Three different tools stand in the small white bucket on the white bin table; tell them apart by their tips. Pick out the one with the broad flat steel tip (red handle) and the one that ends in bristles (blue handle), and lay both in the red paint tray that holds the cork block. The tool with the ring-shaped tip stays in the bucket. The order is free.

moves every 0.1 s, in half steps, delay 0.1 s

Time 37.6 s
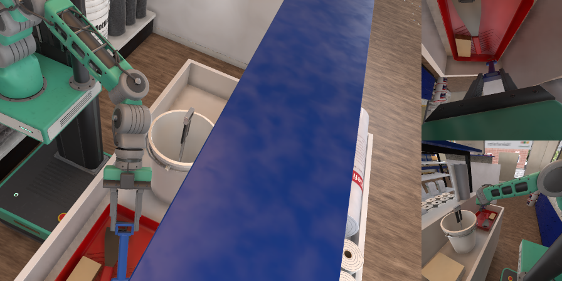C549 R487705340504570429600500506044e423615441

R514560527524508500500
R517552535534512501500
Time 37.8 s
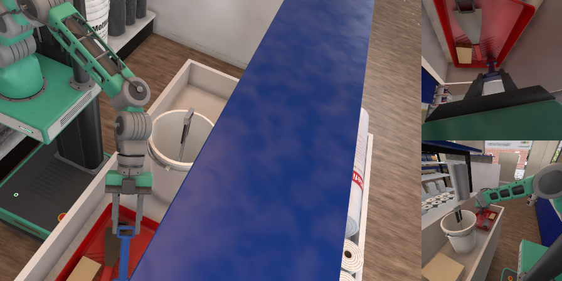C549 R487711341504573431600499504044e425617440

R523554542542512499500
R523556542544512497490
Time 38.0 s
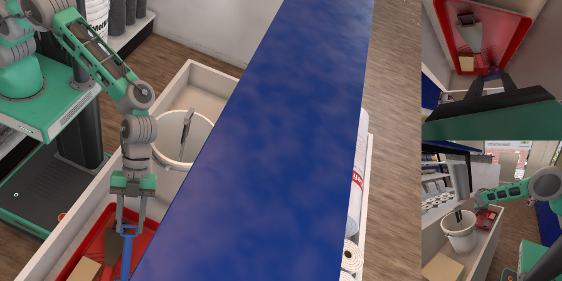C549 R489716345500580440600500500044e428620439

R525560540544514497490
R527564540544514497490
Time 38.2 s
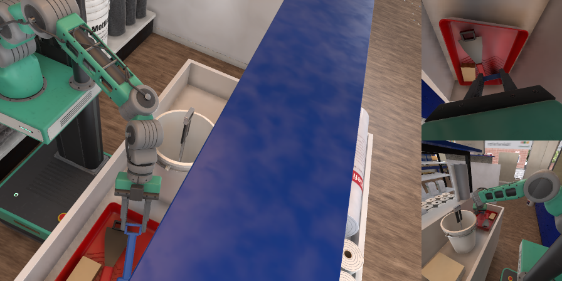C549 R492721349498587451600500496043e430622436

R533572537546514496490
R532576531545514493490
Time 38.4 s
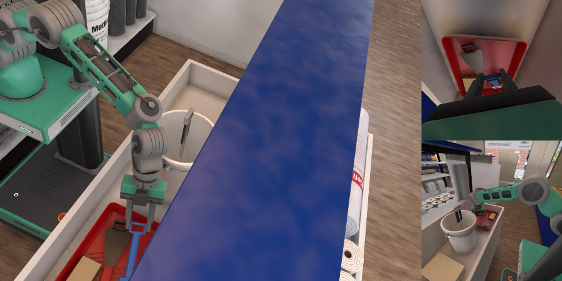C549 R494728353496593464600500490044e433627433

R532580527541514493490
R530582522535514493490
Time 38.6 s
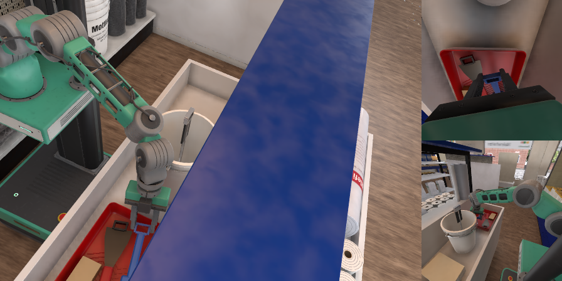C549 R498735356496597477599500485044e435633429

R525576516529510492490
R519568509523508494490
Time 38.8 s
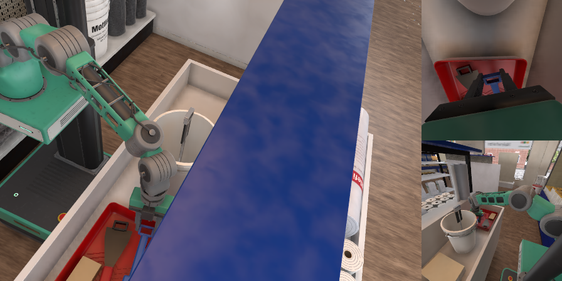C549 R501743358497599487598500481044e437640425

R516554505516506495500
R512544503512506497512
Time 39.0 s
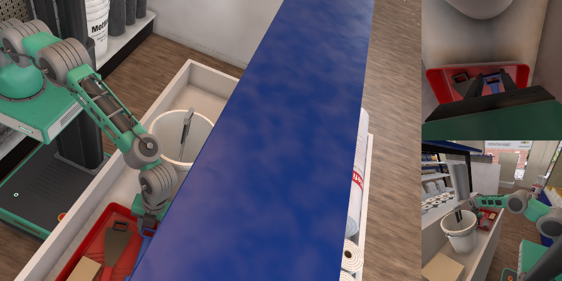C549 R502749359498600494598500479044e438647421

R506526500
hold
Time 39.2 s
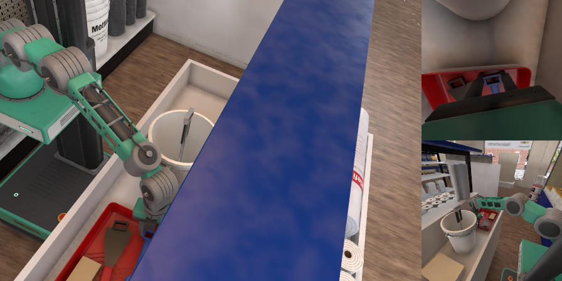C549 R503753359499600497597500477044e439652419

hold
hold
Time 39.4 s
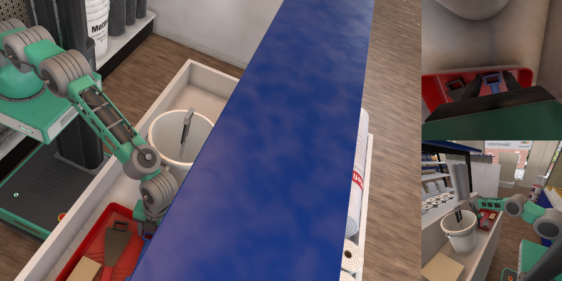C549 R503754359499600497597500477056e439653419

hold
hold
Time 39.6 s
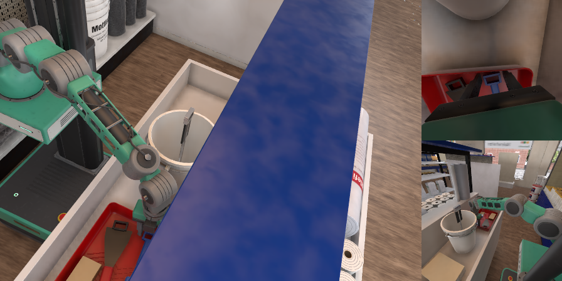C549 R503754359499600498597500477056e438653418

hold
R500474500500500496500
R500446500498500494500
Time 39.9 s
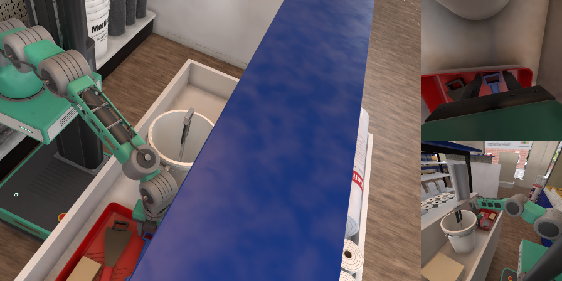C549 R503753359499600498597500477056e438653418

R500410500495500492500
R498398502495500492503
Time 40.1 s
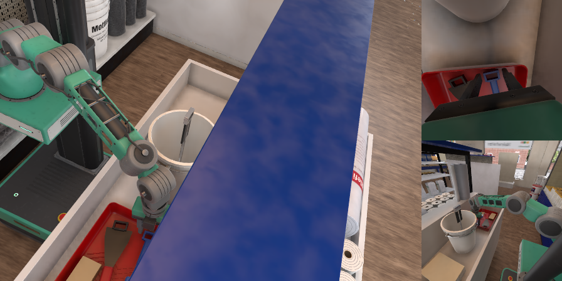C549 R504747359502600497597497477056e437649419

R494386502491500487500
R486388503489500485508
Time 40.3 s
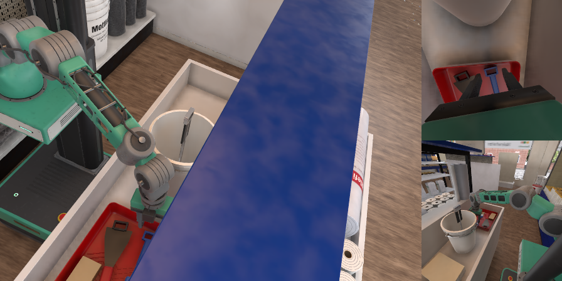C549 R504737359505600494597493477056e435641421

R475390506483500481500
R469394510480500478515
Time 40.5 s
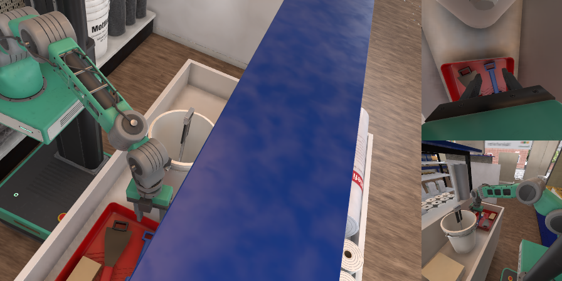C549 R502726359511599490596487477059e430632424

R463394511476500476500
R459400513476500476504
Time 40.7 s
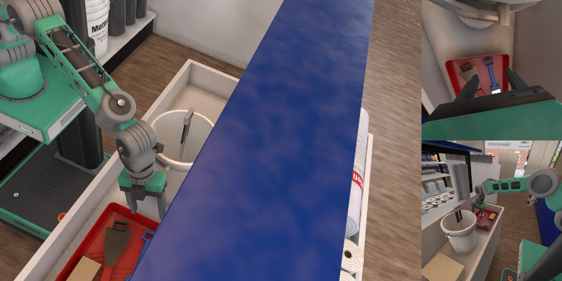C549 R499716360519597483595477479071e423621430

R463416511478500478500
R469432510481500483500
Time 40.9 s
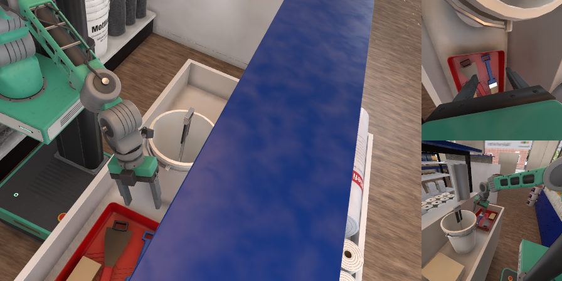C549 R495706361527593475593468481075e415612437

R482462505491500489500
hold
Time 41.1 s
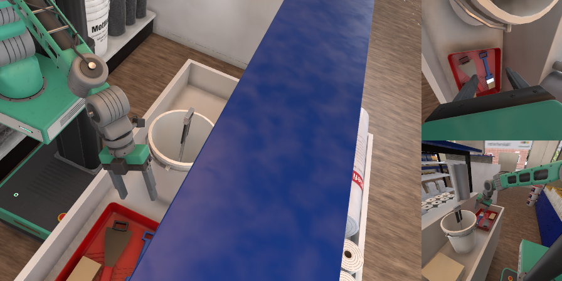C549 R492700362533589469591461483075e408607442

R500500498500500500500
hold
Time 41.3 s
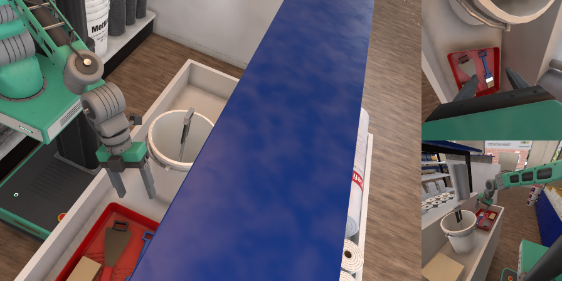C549 R492700362533589469590460483075e406606444

R500498502
hold
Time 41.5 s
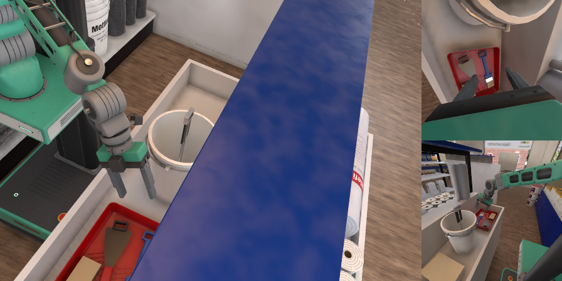C549 R492699362533589469590460483075e406606444

hold
hold
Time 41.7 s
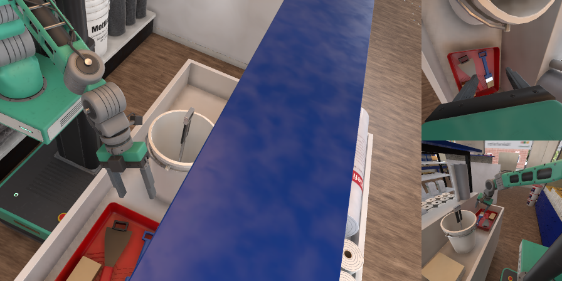C549 R492699362533589469590460483075e406606444

hold
hold
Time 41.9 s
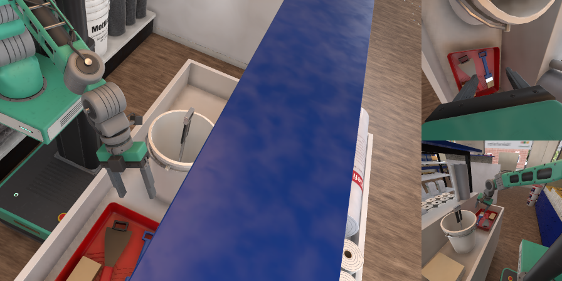C549 R492699362533589469590460483075e406606444

hold
hold
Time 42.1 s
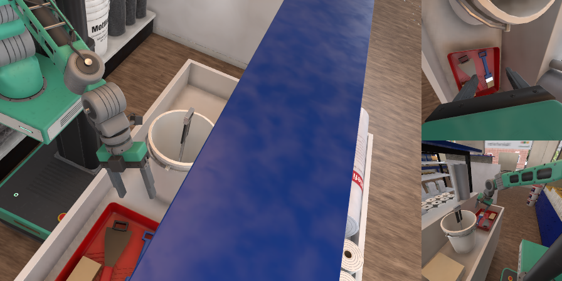C549 R492699362533589469590460483075e406606444

hold
